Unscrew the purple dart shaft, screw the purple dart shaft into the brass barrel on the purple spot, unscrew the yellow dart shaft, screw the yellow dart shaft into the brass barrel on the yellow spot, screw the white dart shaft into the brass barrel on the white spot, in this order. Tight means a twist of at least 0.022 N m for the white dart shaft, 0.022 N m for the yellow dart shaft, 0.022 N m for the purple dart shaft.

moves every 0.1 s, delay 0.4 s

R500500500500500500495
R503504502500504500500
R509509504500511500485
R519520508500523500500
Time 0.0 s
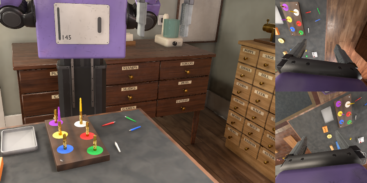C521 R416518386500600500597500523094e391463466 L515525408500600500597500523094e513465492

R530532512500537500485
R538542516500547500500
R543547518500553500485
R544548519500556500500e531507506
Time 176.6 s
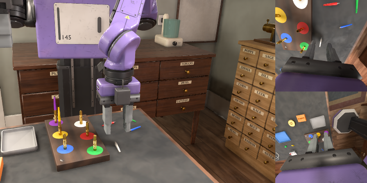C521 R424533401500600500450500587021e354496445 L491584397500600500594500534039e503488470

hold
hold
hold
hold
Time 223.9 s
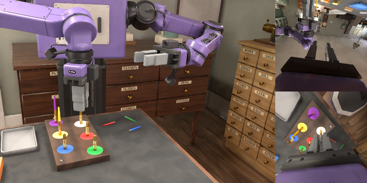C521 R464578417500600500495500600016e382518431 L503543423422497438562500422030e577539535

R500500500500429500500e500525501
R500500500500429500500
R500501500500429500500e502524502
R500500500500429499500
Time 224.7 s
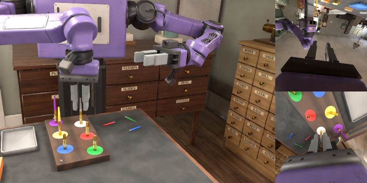C521 R464578416500600500404500473016e382534432 L503543423422497438562500422030e577539535

R500500500500442500484
R500500499500466500500
hold
hold
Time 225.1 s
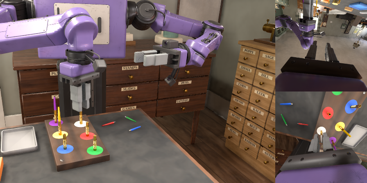C521 R464578417500600500461500408016e384542433 L503543423422497438562500422030e577539535

R500500501500514500500e499500500
R500500501500538500500
R500501501500559500500e495484496
R500501501500569500500
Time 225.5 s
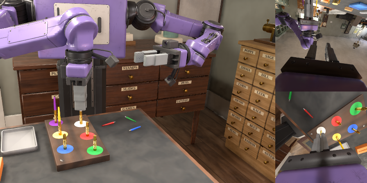C521 R464578416500600500502500400004e385544434 L502543423422497438562500422030e577539535

R500501501500571500500e495480496
R500501501500571500500
R500501501500571500500e498479497
R500501501500571500500e497480498
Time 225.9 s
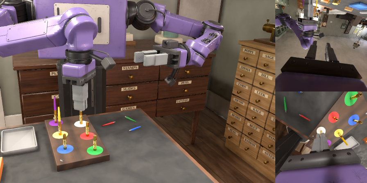C521 R464578416500600500454500411004e383539433 L502543423422497438562500422030e577539535

R500501501501571500500
R500500501501571500500e498480499
R500500501501572500500
R500500501501572501500e501479500
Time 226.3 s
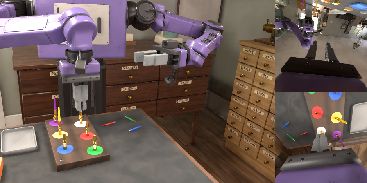C521 R464578416500600499402500480004e382531432 L502543423422497438562500422030e577539535

R500500501501571500500
R500500501500571500500e502479501
R500500501500571500500
R500500501500571501500e505480502
